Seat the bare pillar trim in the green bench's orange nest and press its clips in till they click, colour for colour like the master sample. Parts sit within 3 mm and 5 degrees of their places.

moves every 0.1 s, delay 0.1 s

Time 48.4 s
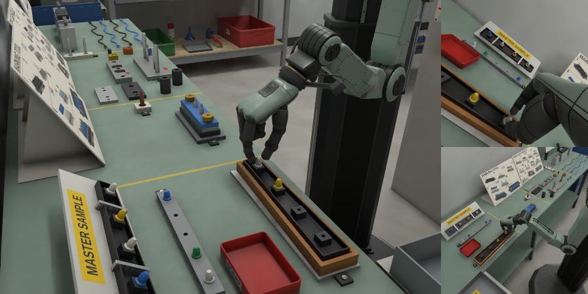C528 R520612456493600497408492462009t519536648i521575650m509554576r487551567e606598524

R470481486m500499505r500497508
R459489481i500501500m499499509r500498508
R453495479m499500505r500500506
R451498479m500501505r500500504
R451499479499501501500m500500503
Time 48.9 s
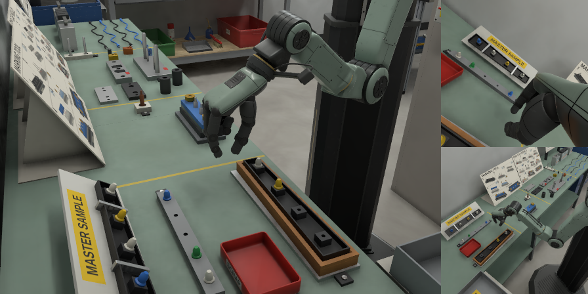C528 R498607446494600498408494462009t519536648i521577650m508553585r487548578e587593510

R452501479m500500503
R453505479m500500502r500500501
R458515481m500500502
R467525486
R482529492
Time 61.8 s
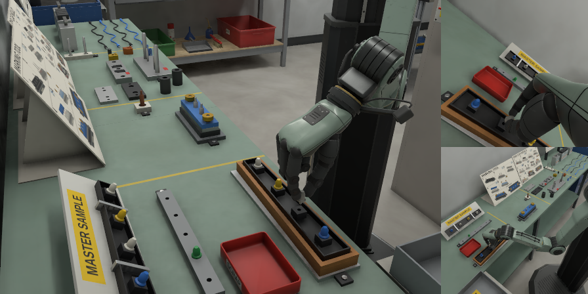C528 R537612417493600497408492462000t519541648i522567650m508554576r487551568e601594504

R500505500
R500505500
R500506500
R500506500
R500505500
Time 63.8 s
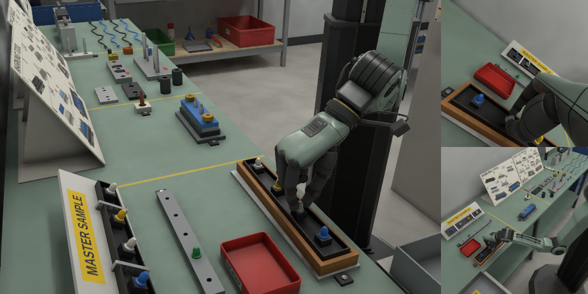C528 R537617416492600496408491463000t519541648i522567650m508554576r487551568e602595506

R501501501t501500500i500501500
Rt500499500
Rt500499500
Rt500499500i500500499
R500500500t500498500i500501500
R500493500t500494500i499507500m500500502r500499502
R500484500t500490501i498513500m500501505r500498506
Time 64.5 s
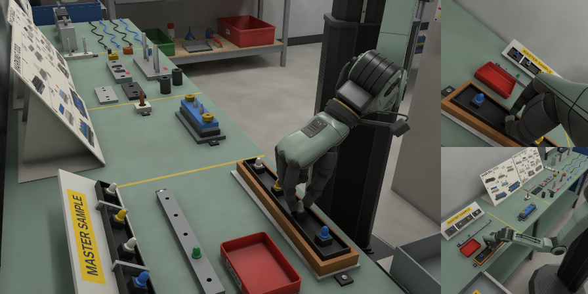C528 R537617416493600497408493463004t519539648i522570650m508554576r487551568e602595505

R503471501t500493501i498510500m500499505r500499506
R506460502i499505500m500499508r500499507
R512455505t501500500m500500505r500499506
R520456508m500502504r500499505
R523463509t500501500m500500503
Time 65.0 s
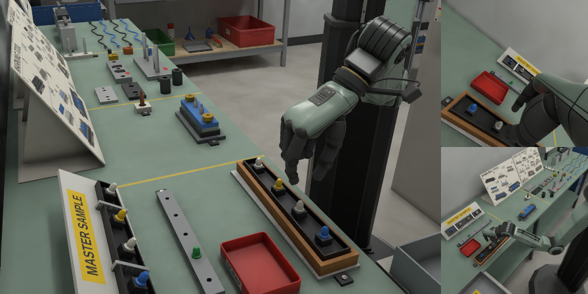C528 R540601418493600497408492463017t519531649i520581650m508553585r487549577e600593501

R522471509m500500502
R518479507m500500502
R512486505m500500502
R507493503
hold
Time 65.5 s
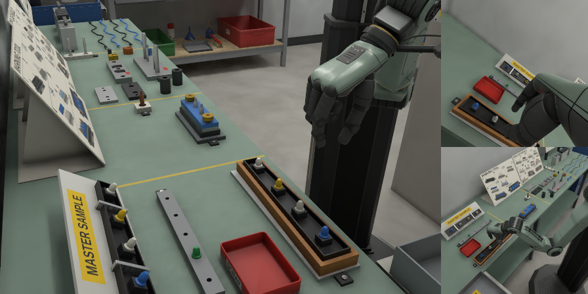C528 R550586422493600496408492463016t519532649i520581650m508553588r487549579e602592497

R500499500m500499501
hold
R500500500
hold
hold
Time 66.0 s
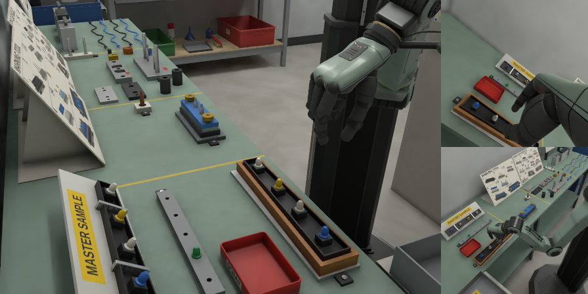C528 R551585422493600497408492462016t519532649i520581650m508552589r487549579e601592496

hold
hold
hold
hold
hold
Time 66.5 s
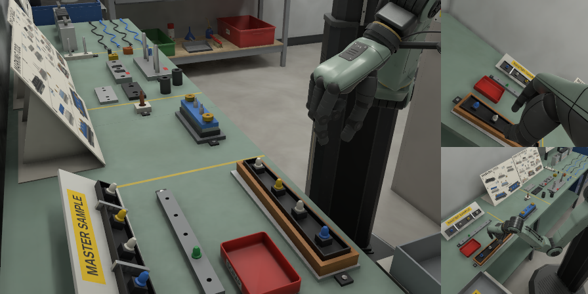C528 R551585422493600497408492462016t519532649i520581650m508552589r487549579e601592496

done
